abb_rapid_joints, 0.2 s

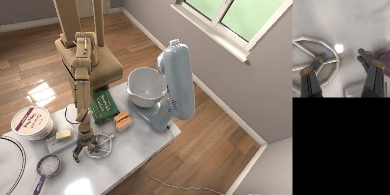R joints 26 73 47 -16 38 59, 530 -243 926, 39 -25 -89, -5 -97 25, 75, tips 0 -44 123, 10 45 123, -10 45 123. Torso joints 528. Camera 753 -235 1707, -36 46 -81, 59 78 19
MoveAbsJ [26.0,72.7,47.4,-15.8,37.9,58.5], vmax, fine, tool0;
g_MoveTo 74.6;
Set_thumb [0.0,-44.4,122.8];
Set_index [9.7,44.5,123.0];
Set_middle [-9.7,44.5,123.0];
Set_torso [527.8];

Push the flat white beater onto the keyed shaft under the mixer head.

MoveAbsJ [27.5,68.8,55.0,-12.6,35.4,53.2], vmax, fine, tool0;
g_MoveTo 75.2;
Set_thumb [0.0,-44.7,123.0];
Set_index [9.7,44.5,122.7];
Set_middle [-9.7,44.5,122.7];
